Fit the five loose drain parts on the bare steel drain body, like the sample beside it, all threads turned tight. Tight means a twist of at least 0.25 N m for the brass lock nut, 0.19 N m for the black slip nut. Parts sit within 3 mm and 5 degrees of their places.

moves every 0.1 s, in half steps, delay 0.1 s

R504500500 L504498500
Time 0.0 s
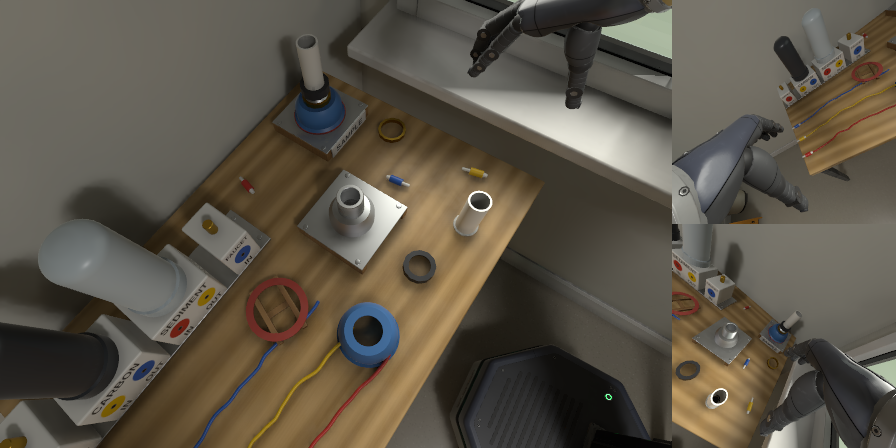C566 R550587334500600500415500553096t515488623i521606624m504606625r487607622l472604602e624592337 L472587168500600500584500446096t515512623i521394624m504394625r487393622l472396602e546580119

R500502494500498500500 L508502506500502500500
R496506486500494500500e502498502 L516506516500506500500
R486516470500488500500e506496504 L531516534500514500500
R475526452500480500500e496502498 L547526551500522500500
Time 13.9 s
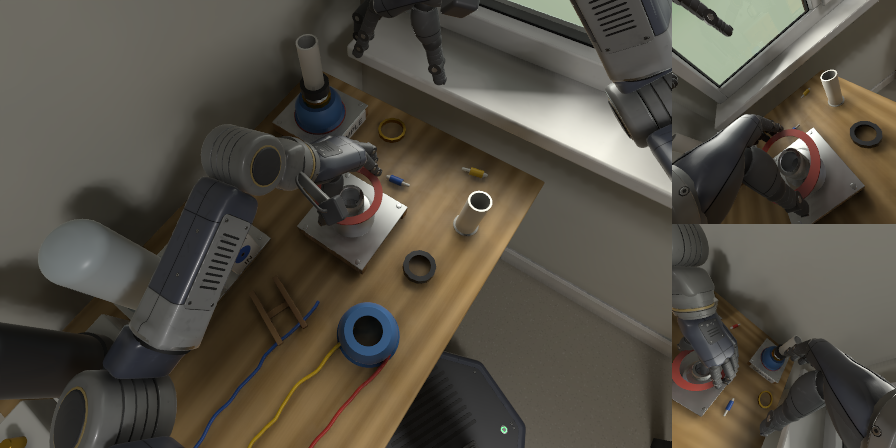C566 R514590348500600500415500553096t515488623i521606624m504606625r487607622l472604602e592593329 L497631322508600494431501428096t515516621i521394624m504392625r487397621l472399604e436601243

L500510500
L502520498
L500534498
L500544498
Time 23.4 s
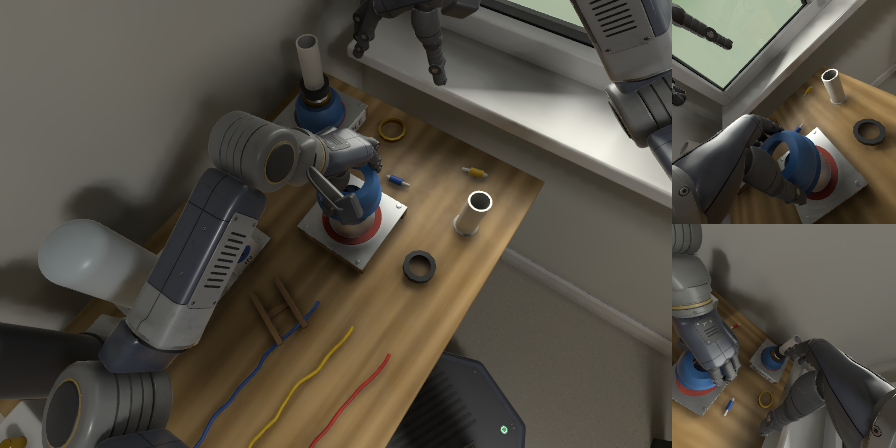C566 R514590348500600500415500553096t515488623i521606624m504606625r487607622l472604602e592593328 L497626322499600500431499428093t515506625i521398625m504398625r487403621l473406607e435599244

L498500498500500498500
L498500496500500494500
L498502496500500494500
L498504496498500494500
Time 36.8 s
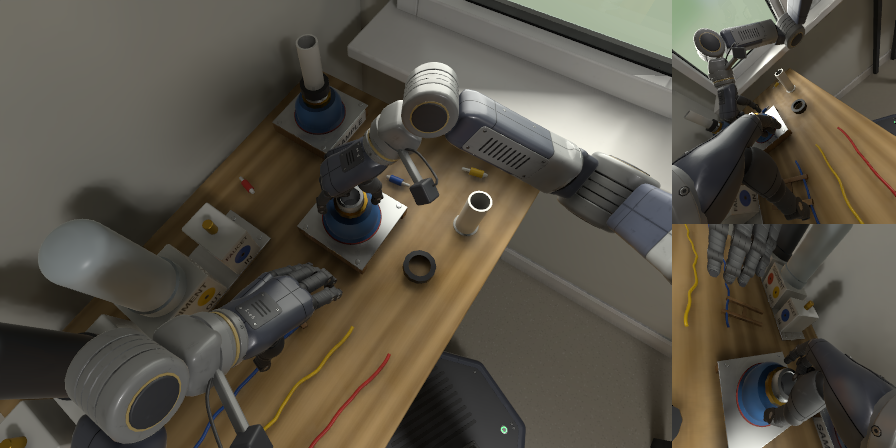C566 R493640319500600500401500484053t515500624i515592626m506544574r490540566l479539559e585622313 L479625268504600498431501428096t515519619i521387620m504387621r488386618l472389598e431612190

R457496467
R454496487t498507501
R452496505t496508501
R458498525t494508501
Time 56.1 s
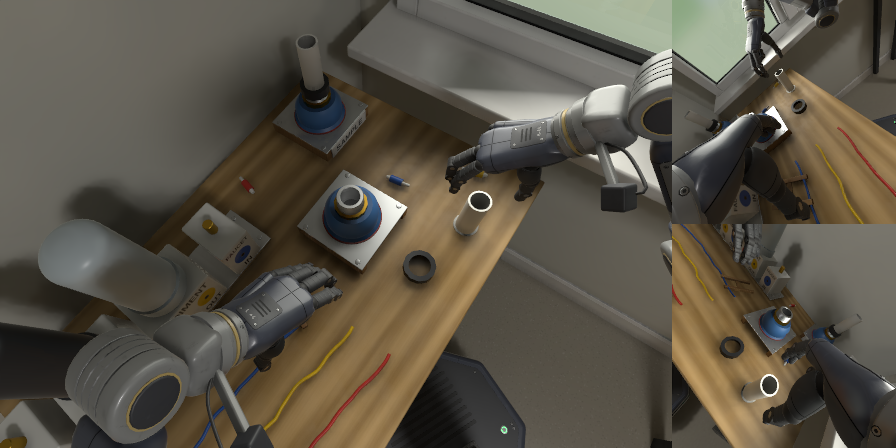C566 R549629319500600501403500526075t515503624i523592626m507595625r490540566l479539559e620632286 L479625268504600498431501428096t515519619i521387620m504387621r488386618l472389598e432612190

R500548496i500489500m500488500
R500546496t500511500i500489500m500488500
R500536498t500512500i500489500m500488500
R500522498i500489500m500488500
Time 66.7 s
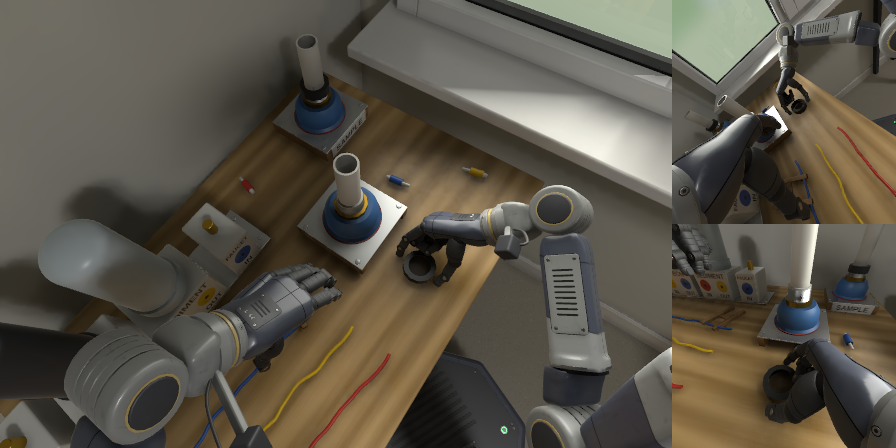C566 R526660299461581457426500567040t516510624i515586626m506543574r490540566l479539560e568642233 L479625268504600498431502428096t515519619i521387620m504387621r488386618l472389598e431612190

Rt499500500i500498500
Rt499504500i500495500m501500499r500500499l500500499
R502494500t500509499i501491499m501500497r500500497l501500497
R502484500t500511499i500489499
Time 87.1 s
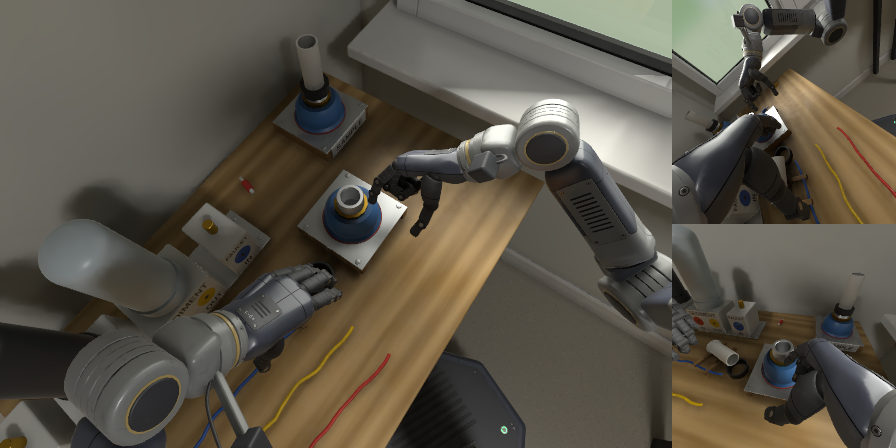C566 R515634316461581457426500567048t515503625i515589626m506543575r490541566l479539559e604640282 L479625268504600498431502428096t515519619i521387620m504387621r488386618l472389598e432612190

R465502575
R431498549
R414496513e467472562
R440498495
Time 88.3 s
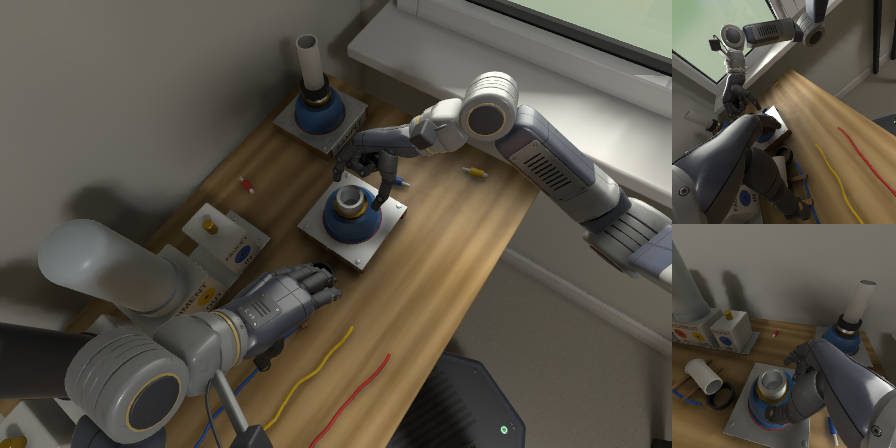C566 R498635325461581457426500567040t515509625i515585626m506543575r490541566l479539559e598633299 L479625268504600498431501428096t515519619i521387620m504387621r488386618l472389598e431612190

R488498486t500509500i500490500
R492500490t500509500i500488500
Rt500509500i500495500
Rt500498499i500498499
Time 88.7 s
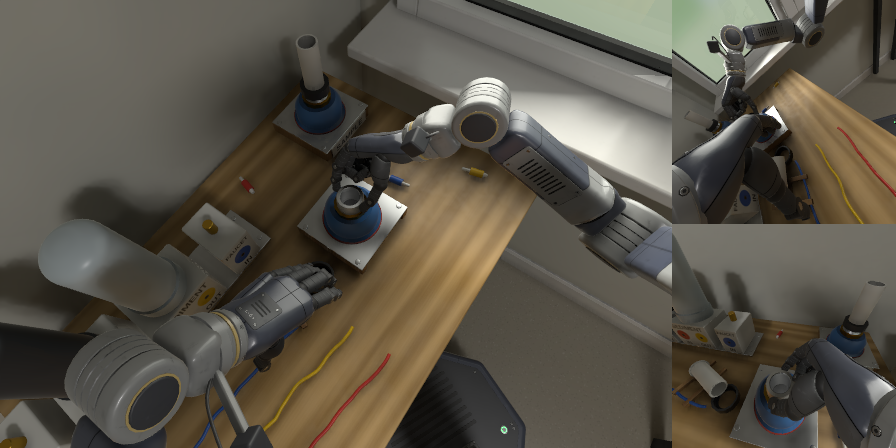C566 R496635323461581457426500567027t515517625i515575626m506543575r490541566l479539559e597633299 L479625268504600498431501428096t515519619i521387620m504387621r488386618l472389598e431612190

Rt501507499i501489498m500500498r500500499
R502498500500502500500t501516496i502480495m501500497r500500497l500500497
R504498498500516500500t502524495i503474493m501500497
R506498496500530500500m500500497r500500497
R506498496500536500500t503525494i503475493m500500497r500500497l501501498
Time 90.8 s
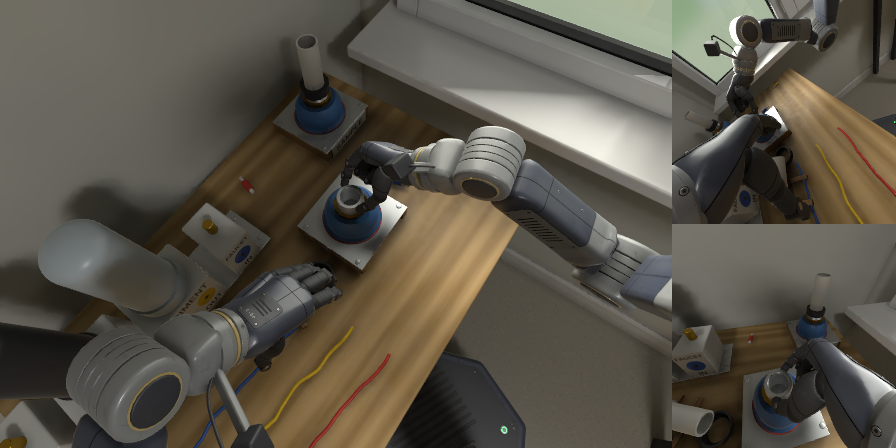C566 R497635323447582478461500592025t511519624i516573626m506545563r490543556l478542551e595639289 L479625268504600498431501428096t515519619i521387620m504387621r488386618l472389598e432612190

R498500492500526500500
R496500490500532500500
R494500490500532500500
R494500488500532502500t515524495i502476493
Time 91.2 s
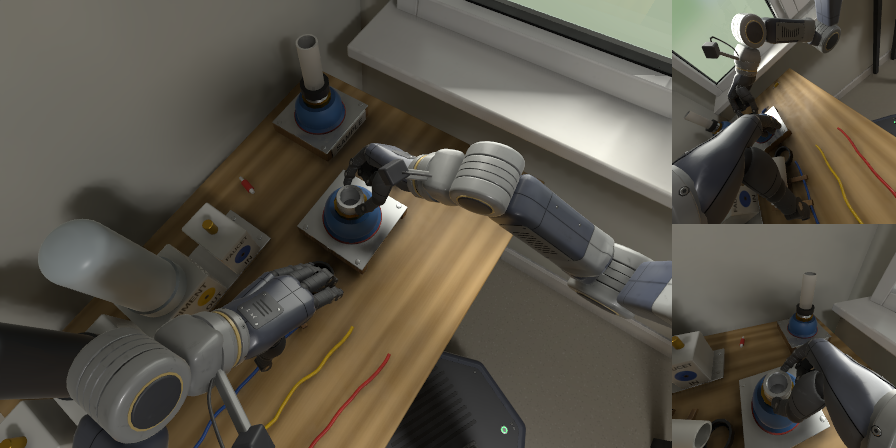C566 R498634324444582488479500598025t511519624i515571626m506545563r490543556l478542551e592641285 L479625268504600498431501428096t515519619i521387620m504387621r488386618l472389598e432612190

R490500488500530502500
R488500490500520500500
R490500492500508500500
Rt514525494i503478493
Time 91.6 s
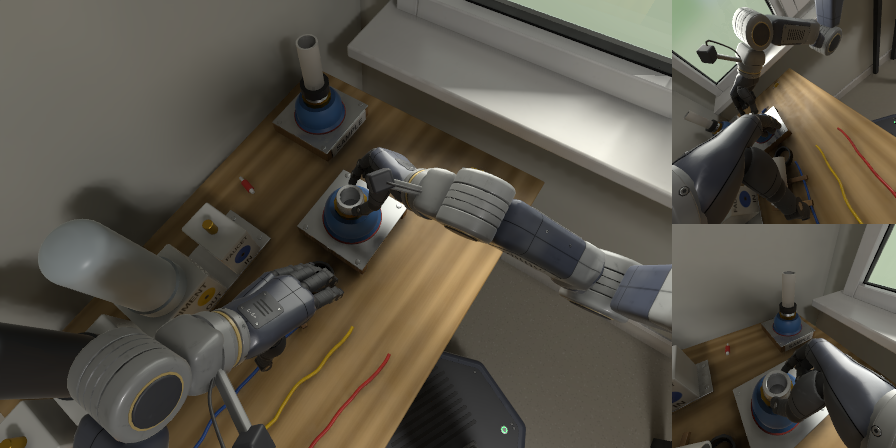C566 R498634323442582498496500600025t512518624i514571625m506545563r490543556l478542551e589642285 L479625268504600498431501428096t515519619i521387620m504387621r488386618l472389598e432612190

hold
R492502494500502502500
R492502492500512500500e490498512
R492500490500524500500e478494518
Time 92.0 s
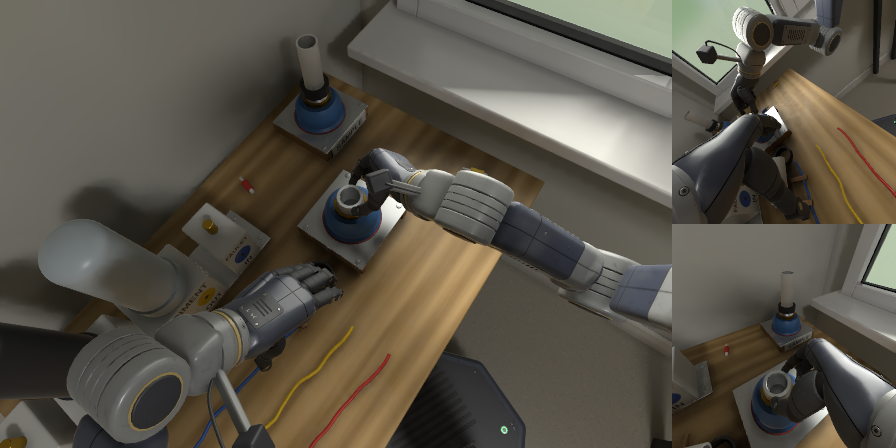C566 R498634323442581499498500600025t513518624i514572625m506545563r490543556l478542551e589642285 L479625268504600498431501428096t515519619i521387620m504387621r488386618l472389598e431612190

R492500490500532500500e470494518
R492500492500534502500
R490500492500532502500t515524494
R488500494500530500500
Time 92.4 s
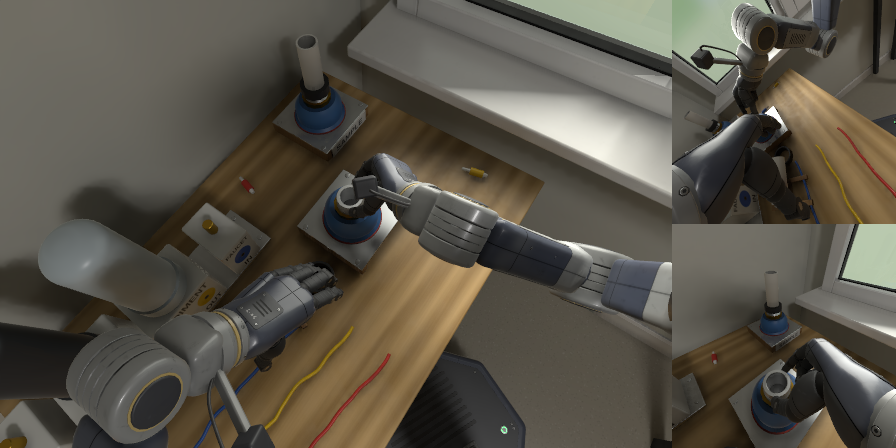C566 R498634322443581511519500598025t514519624i514573625m506545563r490543556l478542551e583641288 L479625268504600498431501428096t515519619i521387620m504387621r488386618l472389598e431612191

R492500496500520500500
Rt504522495
Rt490518496i504473493
hold
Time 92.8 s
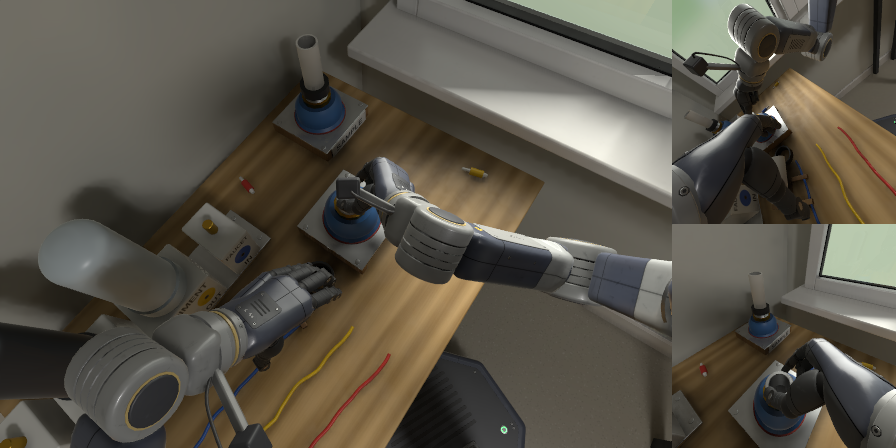C566 R497634323444581518531500595018t528525623i514571625m506545563r490543556l478542551e580640290 L478625268504600498431501428096t515519619i521387620m504387621r488386618l472389598e431612190

Rt492513497i503480495
Rt498505499i501494499
Rt501500499i500501499
Rt501498499i500503499
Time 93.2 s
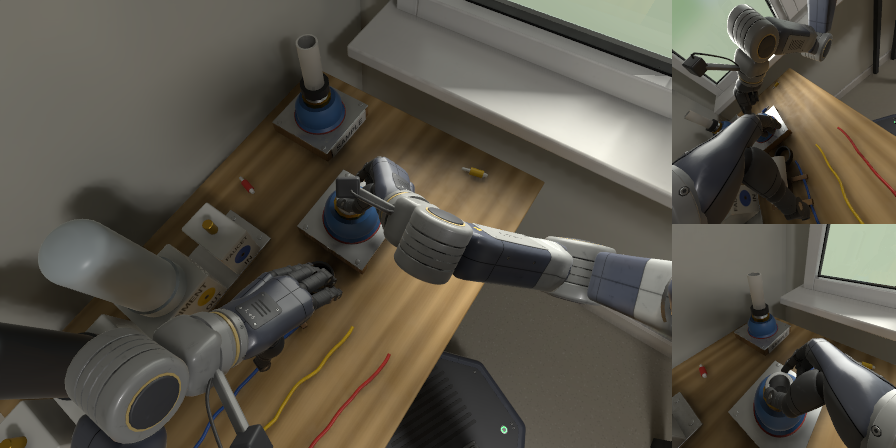C566 R497634323444581519532500595018t527525623i514573625m506545563r490543556l478542551e580640290 L479625268504600498431501428096t515519619i521387620m504387621r488386618l472389598e431612190

R498500494t500496500i500503500
Rt500494501i500503500
Rt495486501i501511500m500499505r500498504l500498503
Rt492482502i502518500m500500506r500499504l500499503
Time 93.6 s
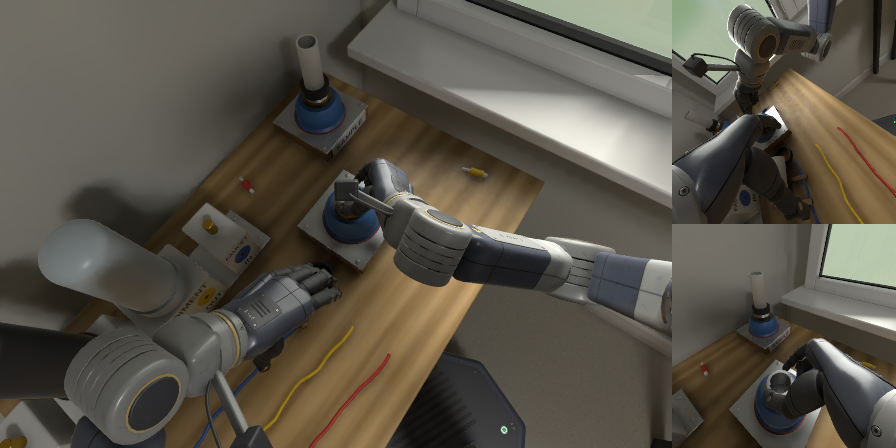C566 R496634322445581518531500595028t527518624i514579625m506545564r490542556l478542551e579640290 L479625268504600498431502428096t515519619i521387620m504387621r488386618l472389598e431612190

Rt490485501i501513500m500500506r500498507l501498506
Rt493492500i501505500m500500506l501499503
Rt496497500i500499500m500499505r500500504l501498503
Rt498499500m500499504r500500502l501499503
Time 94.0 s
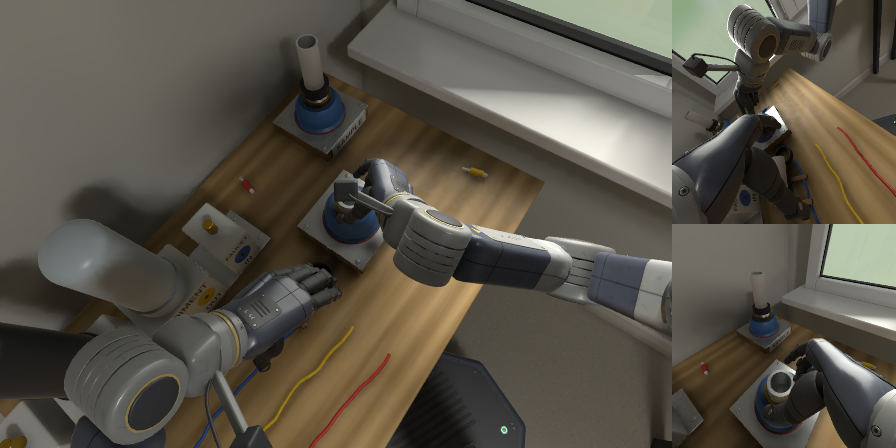C566 R496634322445581518530500595049t517504624i515591625m506544572r490540563l479539556e579640290 L479625268504600498431502428096t515519619i521387620m504387621r488386618l472389598e431612190

Rr500500502
Rt499500500r500500502l500500502
R502498500500498500500
R502500500500486500500r500500501
R502500502500474500500
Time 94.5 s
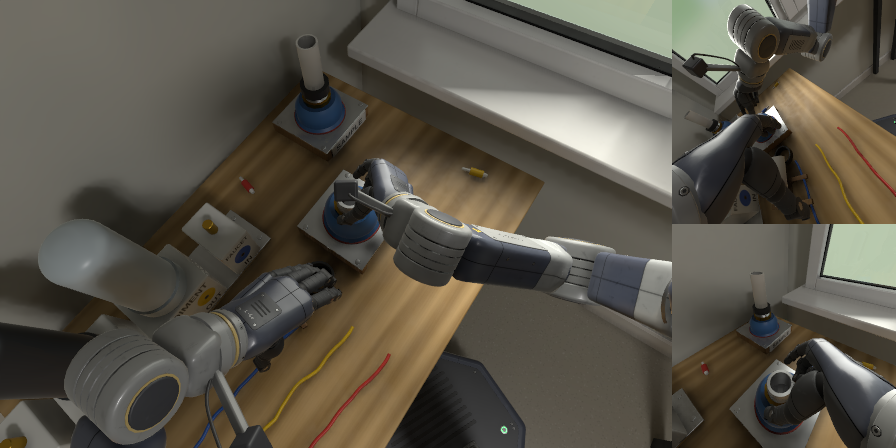C566 R496634322444581517528500596049t516503625i515591625m506544574r490541566l479539559e581640289 L479625268504600498431502428096t515519619i521387620m504387621r488386618l472389598e431612190

R504500502500468500500
R504500502500466500500e534504489
R502498504500466502500
R502498504500466502500
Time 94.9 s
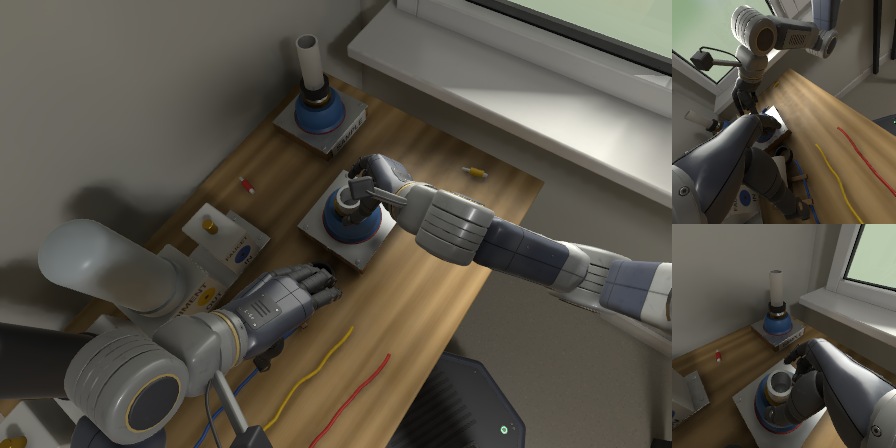C566 R496635322442582503505500600049t515503625i515591625m506544574r490541566l479539559e588641286 L479625268504600498431502428096t515519619i521387620m504387621r488386618l472389598e431612190

R502498502500466500500
R502498502500466500500
R502498504500468500500
R502498504500468500500
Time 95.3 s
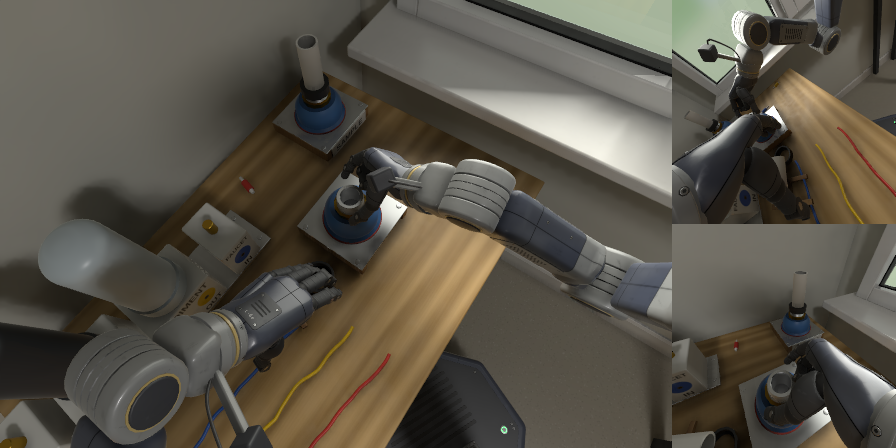C566 R496634323443581488479500598049t515503625i515591625m506544574r490541566l479539559e592641286 L479625268504600498431502428096t515519619i521387620m504387621r488386618l472389598e431612190

R500498502500466500500e520488522
R500498502500466500500
R502500502500466500500
R502498502500468502500
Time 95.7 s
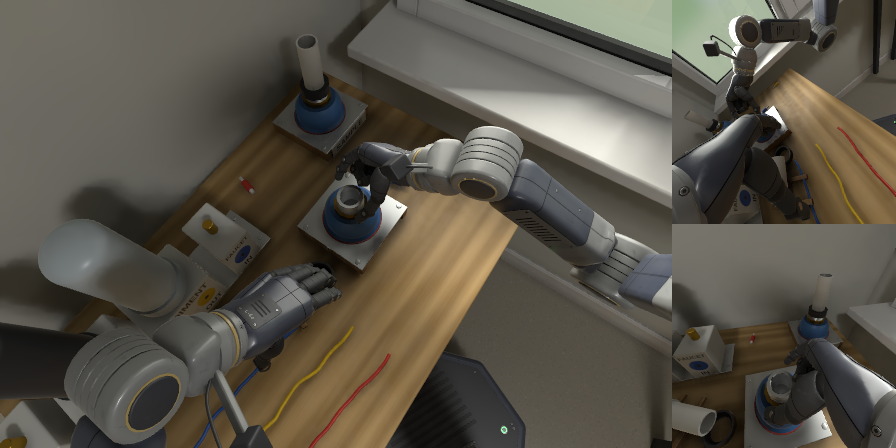C566 R496634323448582474455500589049t515503625i515591625m506544574r490541566l479539559e596638291 L479625268504600498431501428096t515519619i521387620m504387621r488386618l472389598e431612190

R500498502500468500500
R498498502500466500500
R498498502500466500500
R502498500500470500500e506478532
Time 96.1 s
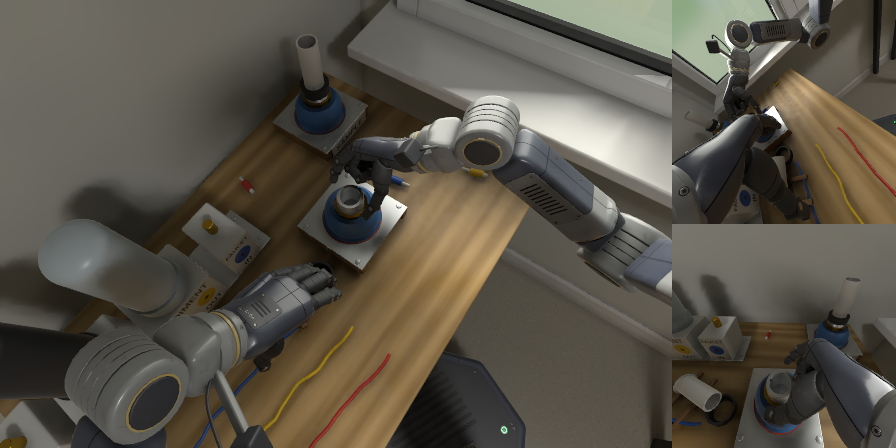C566 R496634323457582462434500575049t515503625i515591625m506544574r490541566l479539559e597634297 L479625268504600498431502428096t515519619i521387620m504387621r488386618l472389598e432612190

R514500496500480502500
R528500492
R544500495
R556500499
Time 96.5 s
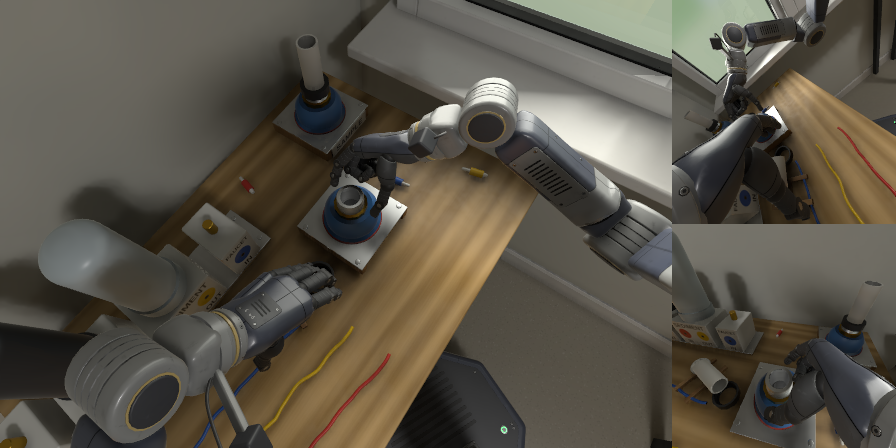C566 R500634322461581457425499567049t515503625i515591625m506544574r490541566l479539559e601634296 L479625268504600498431502428096t515519619i521387620m504387621r488386618l472389598e431612190

R556500487i500499500
R548500469
R531500454i501496501
R519500448i501494501e505516462
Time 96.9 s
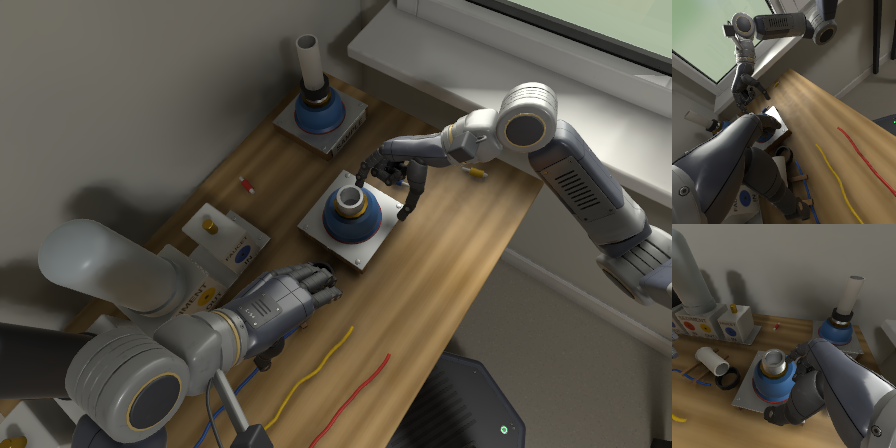C566 R511634319460581457426499567050t515503625i514593625m506544574r490541566l479539559e604639286 L479625269504600498431501428096t515519619i521387620m504387621r488386618l472389598e431612190

R520500474i502495501
R524500518i501499500
R501500556i500501500
R465500575i500502500
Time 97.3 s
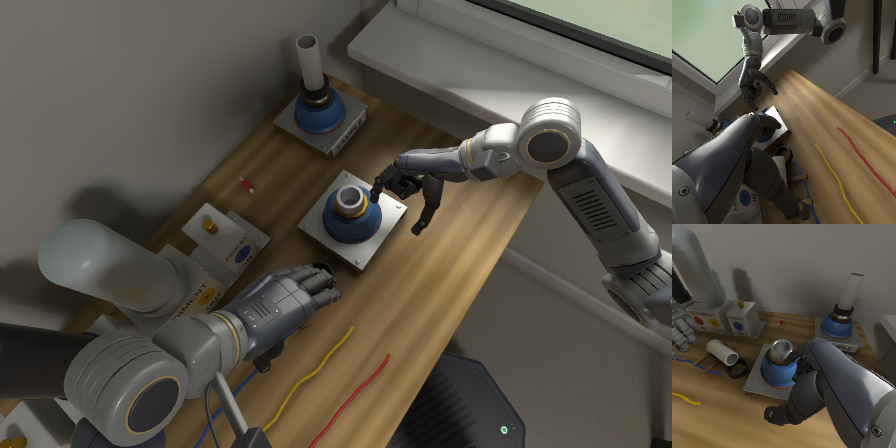C566 R515634317461581457426499567048t515503625i515588626m506544574r490541566l479539559e606638286 L479625268504600498431502428096t515519619i521387620m504387621r488386618l472389598e431612190

R429498549
R412498509
R442498479
R486498468
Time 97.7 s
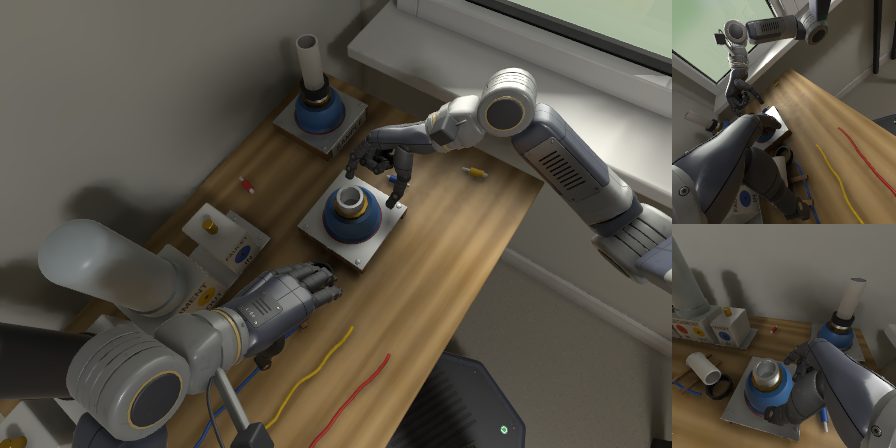C566 R500635326462581456425500566048t515503625i515590626m506544574r490541566l479539559e599633299 L479625269504600498431501428096t515519619i521387620m504387621r488386618l472389598e431612190

R526498480e516508480
R550500495
R556500487
R548500469i500497500
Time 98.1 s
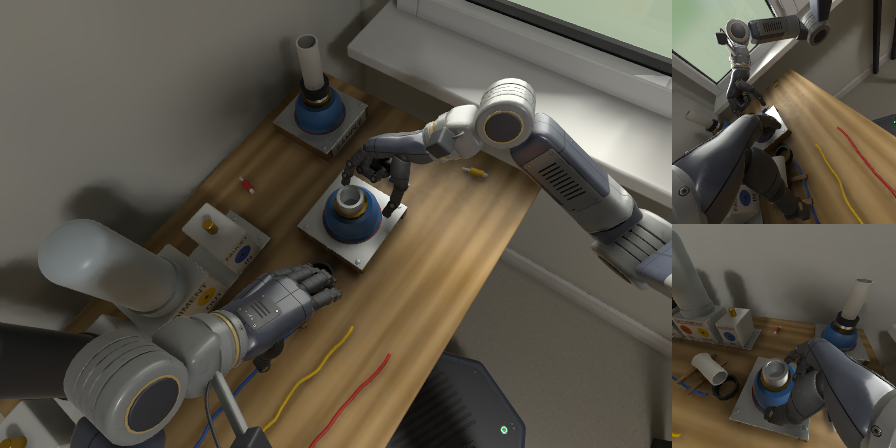C566 R505634323461581457426499567050t515503625i515593625m506544574r490541566l479539559e602635294 L479625268504600498431502428096t515519619i521387620m504387621r488386618l472389598e431612190

R531500452i500496500
R519500448i501495500
R522500474
R524500516i501500500
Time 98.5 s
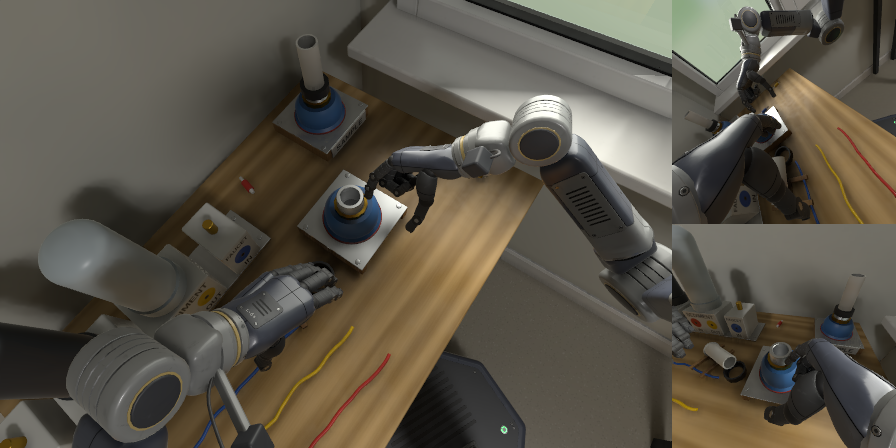C566 R512635315460581457426499567048t515503625i514590625m506544574r490541566l479539559e604640283 L479625268504600498431501428096t515519619i521387620m504387621r488386618l472389598e432612190

R501500556
R465500575e499460584
R429498549i500501500
R412498513
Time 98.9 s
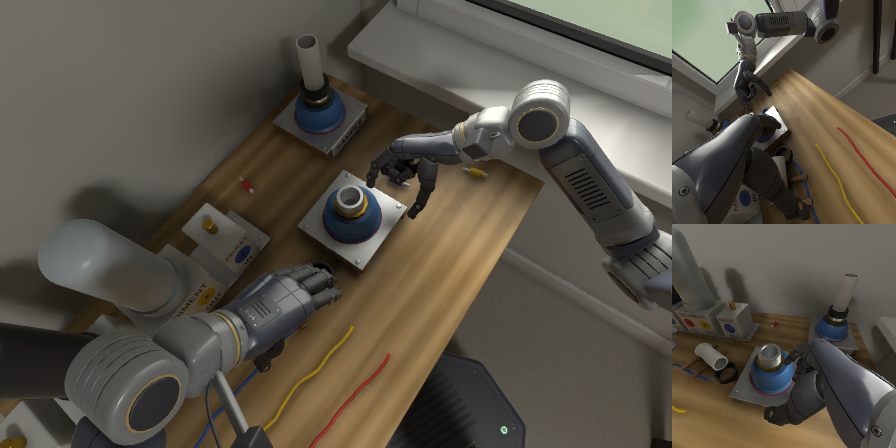C566 R510635326461581457425500567048t515503625i515590625m506544574r490541566l479539559e604634295 L479625268504600498431501428096t515519619i521387620m504387621r488386618l472389598e431612190

R440498495
R480498492
R500498496
hold
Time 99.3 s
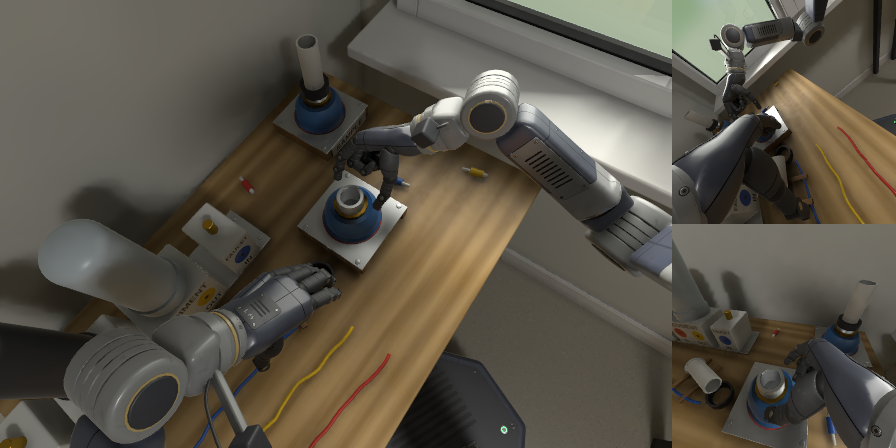C566 R499635326461581457425500567048t515503625i515590625m506544574r490541566l479539559e600632299 L478625268504600498431502428096t515519619i521387620m504387621r488386618l472389598e431612190

hold
hold
R494498492t500507500i500490500
R490498488t500511500i500487500
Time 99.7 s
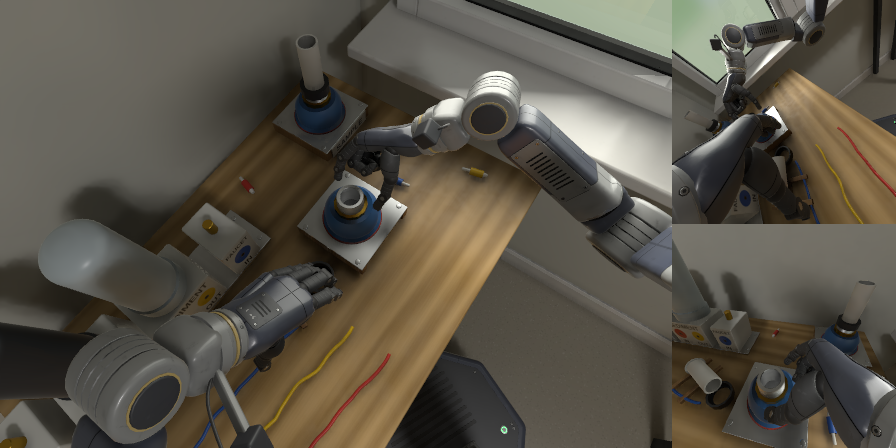C566 R499635326461581457426500567048t515503625i515590625m506544574r490541566l479539559e599632299 L479625268504600498431501428096t515519619i521387620m504387621r488386618l472389598e431612190

R488500486t500510500i500487500
R488500486t500510500i500488500
Rt500509500i500495500
Rt500509500i500501500
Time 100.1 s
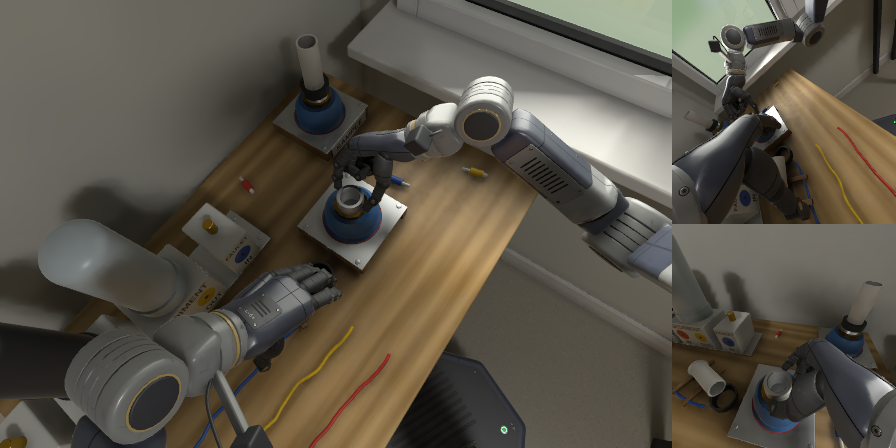C566 R496635323461581457426499567028t515516625i515575625m506544574r490541566l479539559e598633299 L479625268504600498431501428096t515519619i521387620m504387621r488386618l472389598e431612190

R502498496t500501499i500495499
Rt501510498i502484497m500500497r500500498l500501498
R500500498500502500500t502518496i503475494r500500497l501500497
R502498496500516500500t502521495i504475493m500500497l501501497
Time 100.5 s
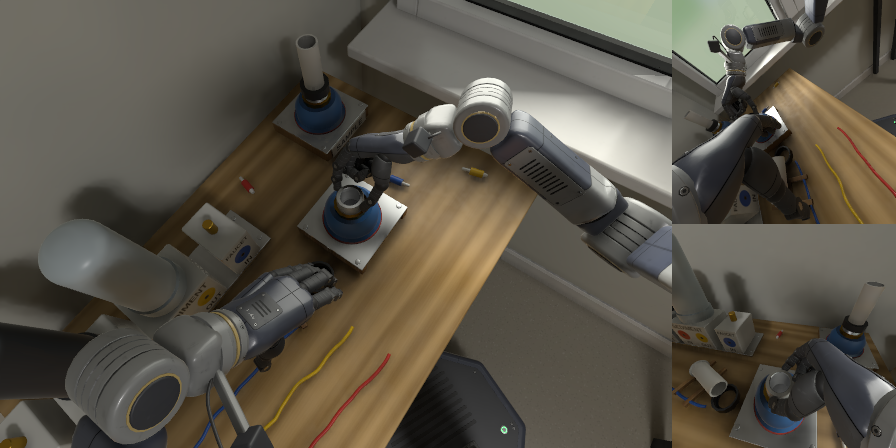C566 R496635323461581457426499567027t515517624i515575625m506544573r490541566l478539559e598633299 L479625268504600498431501428096t515519619i521387620m504387621r488386618l472389598e431612190

R504498494500530500500t502524495i503474493m500500497r500500497l501501497
R504498494500536500500m500500497r500500497
R504498494500534500500t505523495m500500497l500500498e498516474
R504500496500522500500m500500497r500500497l500500498
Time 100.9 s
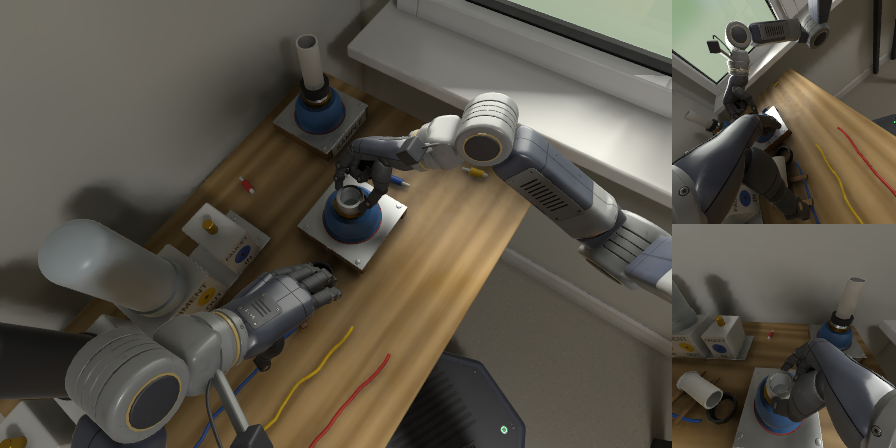C566 R496634323453581466441500581025t511519624i515573626m506544569r490541561l479540555e597637294 L479625268504600498431501428096t515519619i521387620m504387621r488386618l472389598e431612190

Rt509522495m500500497l500500498
hold
Rt511522495m500500497r500501498l500501498
R504500500500504500500
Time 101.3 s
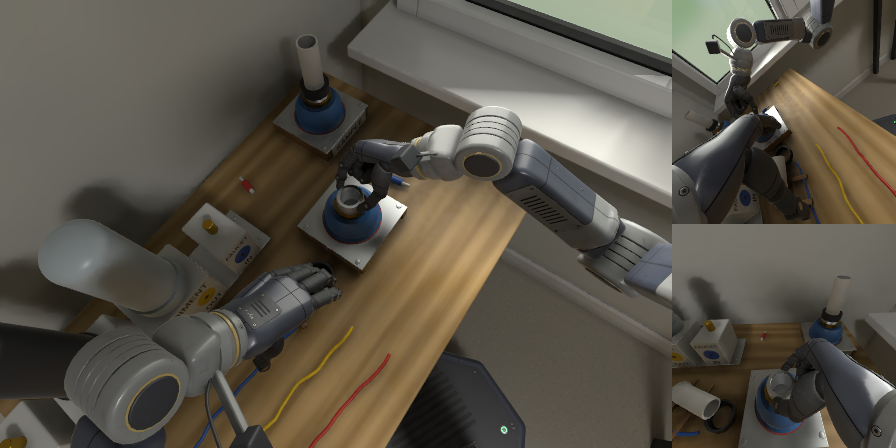C566 R496634323451581468446500584025t510519623i515574626m507544565r490541558l479540552e597637293 L479625268504600498431501428096t515519619i521387620m504387621r488386618l472389598e431612190

R504500498500512500500
R504500496500522500500m500501499r500501498l500501499
R504500496500524500500
R504500496502524500500t511522495
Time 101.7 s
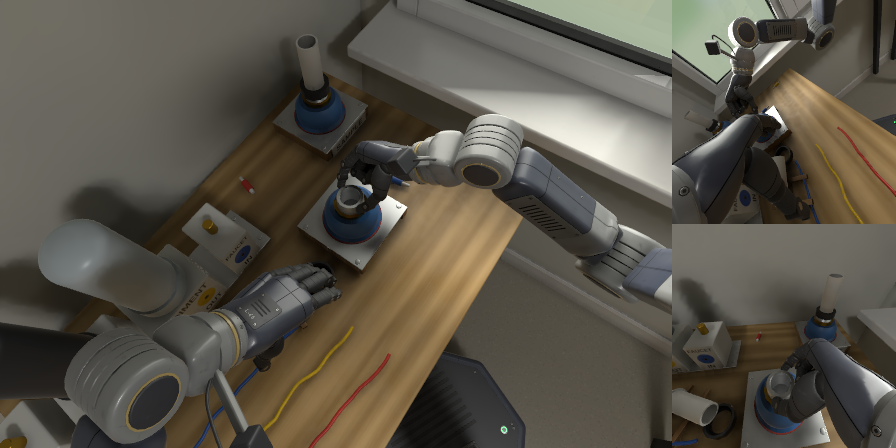C566 R496635323448581473454500589025t510519623i516574626m507544563r490542557l478542551e596638291 L479625268504600498431501428096t515519619i521387620m504387621r488386618l472389598e431612190

R502498496500516502500t512522496r499501499
hold
R498498496500502500500
Rt512523495
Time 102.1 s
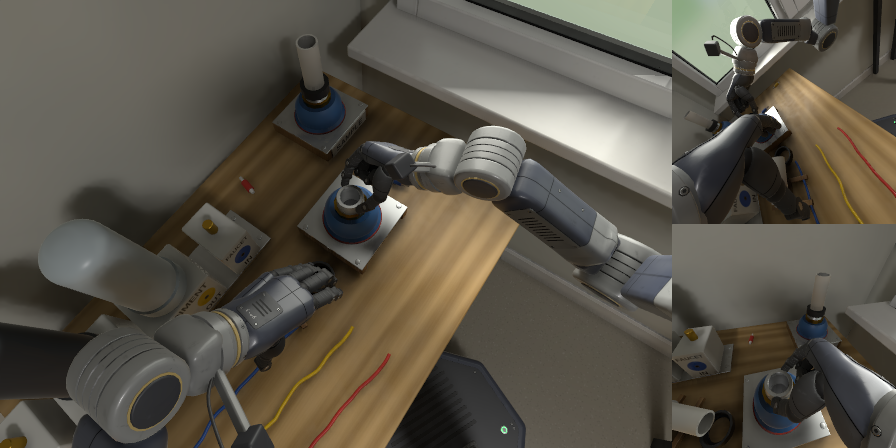C566 R497635323446581477461500592025t512518624i515573626m506545563r490543556l478542551e595639289 L479625268504600498431501428096t515519619i521387620m504387621r488386618l472389598e432612190

R498500494500504500500
R498500492500514500500
R498500490500526500500
R498500490500532500500
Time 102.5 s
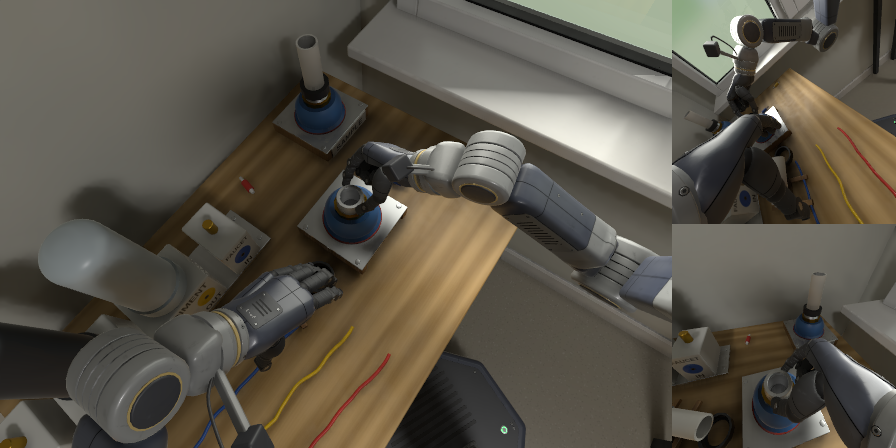C566 R497635323445582483470500595025t511518624i515573626m506545563r490543556l478542551e594640287 L479625268504600498431501428096t515519619i521387620m504387621r488386618l472389598e432612190

R496500490500532502500t514524495
R492500488500532502500e480504498
R490500488500530500500e480500506
R490500490500520500500e484498506
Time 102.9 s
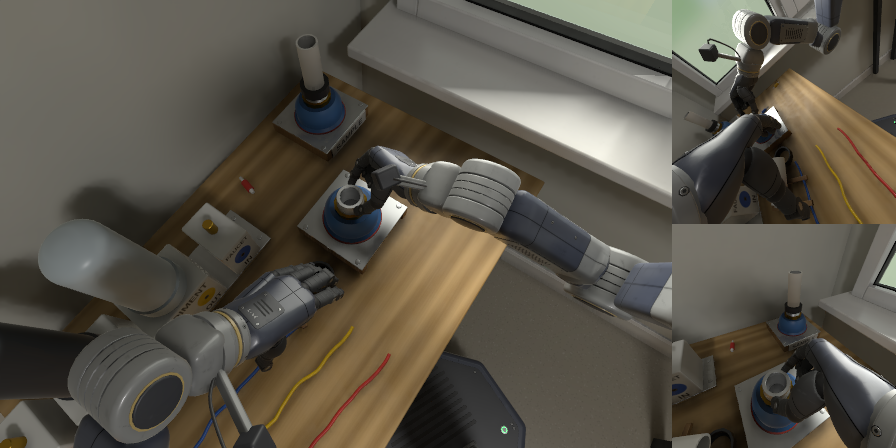C566 R498635323442581494490500600025t513518624i514572625m506545563r490543556l478542551e591641286 L479625268504600498431501428096t515519619i521387620m504387621r488386618l472389598e431612190

Re492500502
hold
hold
R492500492500514502500
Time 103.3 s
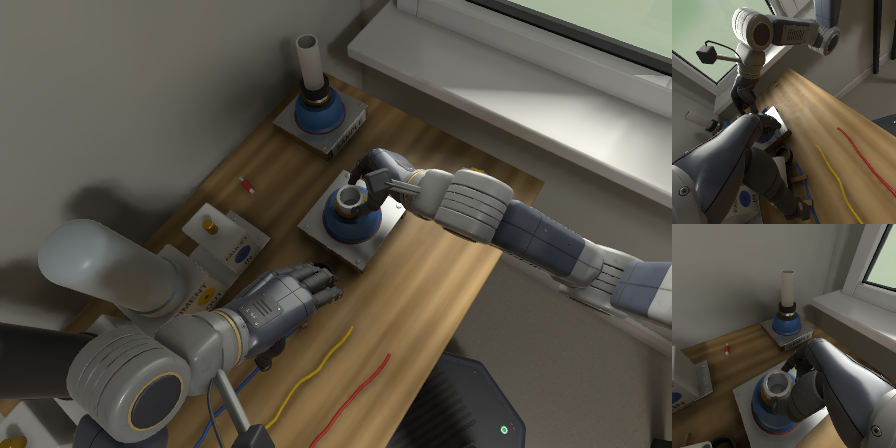C566 R498635323442582497496500600025t513518624i515572625m506545563r490543556l478542551e590641286 L479625268504600498431501428096t515519619i521387620m504387621r488386618l472389598e431612190

R492500490500526502500
R492500490500532500500t514524495i503476493
R492500492500534500500
R494500492500534500500
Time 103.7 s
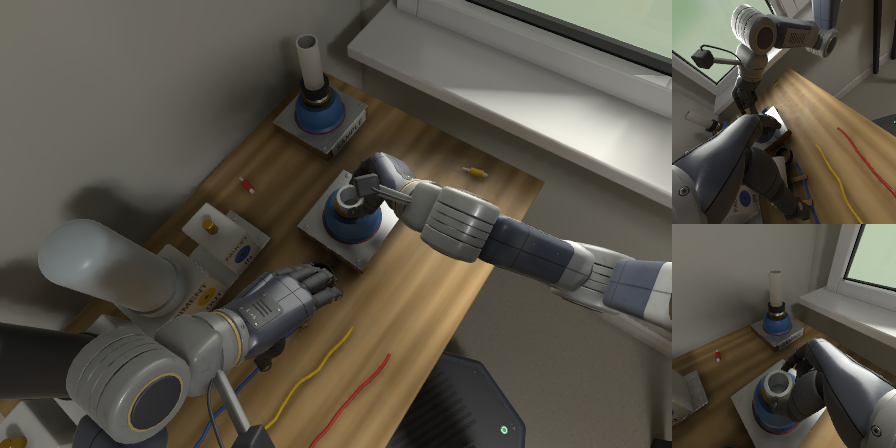C566 R497635323443581509516500599026t517518624i515573626m506545563r490543556l478542551e584641288 L479625268504600498431501428096t515519619i521387620m504387621r488386618l472389598e431612190

R498500492500530500500
R500502492500520500500t501520495
Rt489512497
Rt488509498i503479494
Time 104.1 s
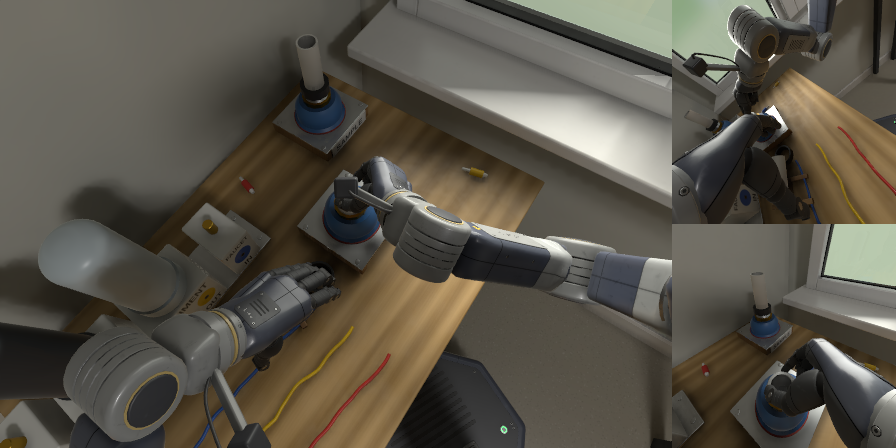C566 R496634323444581518530500595015t528528623i514571625m506545563r490543556l478542551e580640290 L478625268504600498431501428096t515519619i521387620m504387621r488386618l472389598e431612190

Rt488508498i503480495
Rt494505499i503486497
Rt498502499i501495499
R506500490t500499500i499501500
Rt500498500i499502500
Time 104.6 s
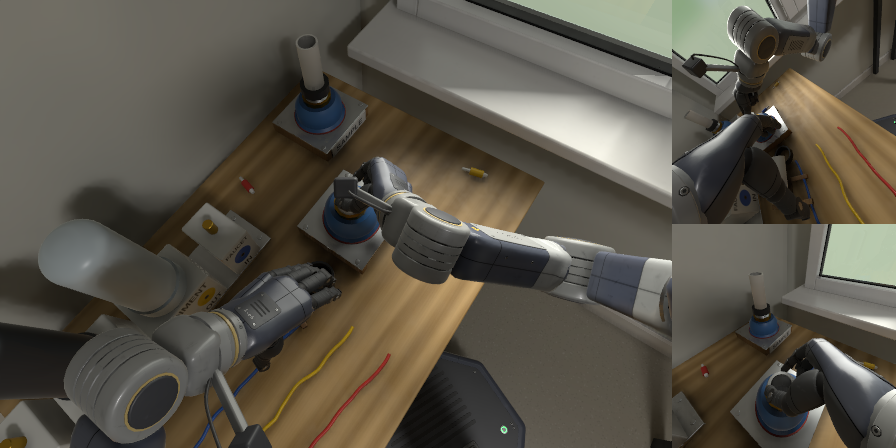C566 R496634323444581518531500595017t528528623i515574626m506545563r490543556l478542551e580640290 L479625268504600498431502428096t515519619i521387620m504387621r488386618l472389598e431612190

Rt499496501i499502500
Rt500495501i500502500
Rt494484501i501509499m500499505r500499504l500498504
R500500500t489474500i501517499m500498507r500499503l500499503
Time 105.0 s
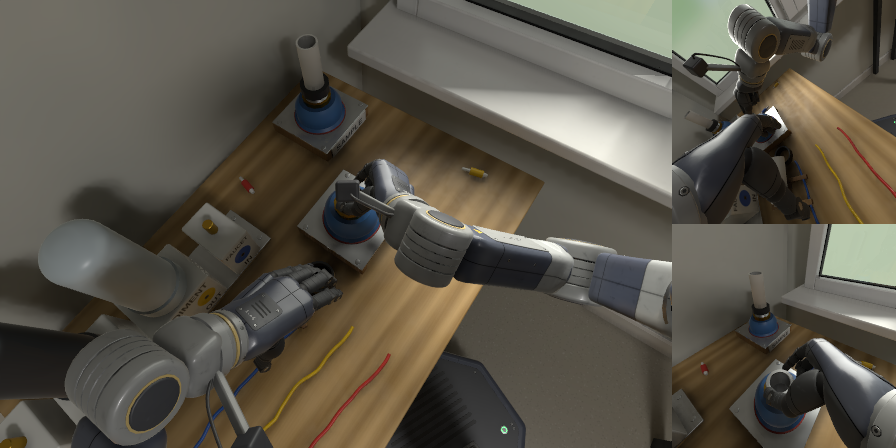C566 R497634322445581518531500595026t526521624i514579626m507544564r490542556l478541551e580640289 L479625268504600498431502428096t515519619i521387620m504387621r488386618l472389598e432612190

Rt489481500i501514499m500498508r500498507l501498506
Rt494491500i501506500m500500506r500499504
Rt497500500i500499500m500501504l500500503
Rr500500502l500500502
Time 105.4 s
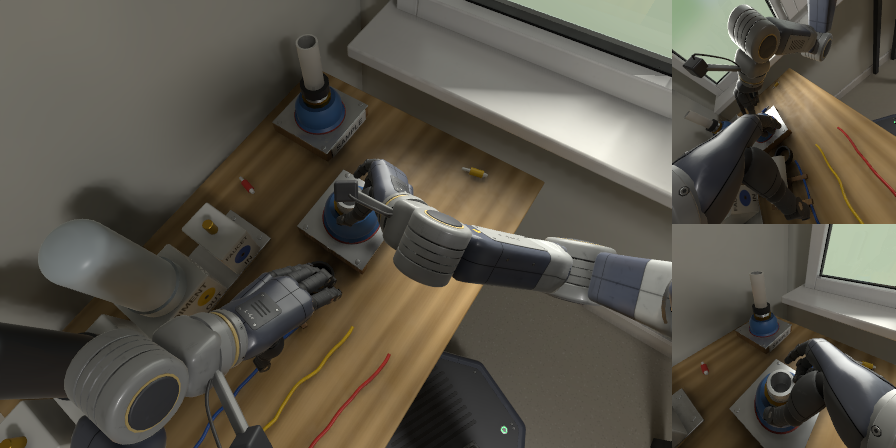C566 R496635322445581518531500595050t516502624i515592625m507543572r490541562l478539557e580640290 L479625268504600498431502428096t515519619i521387620m504387621r488386618l472389598e431612190

hold
Rm500500501r500500502
R502498500500498500500r500500502l501500501
R502498500500486500500e516500502
R502500502500472500500l501500501
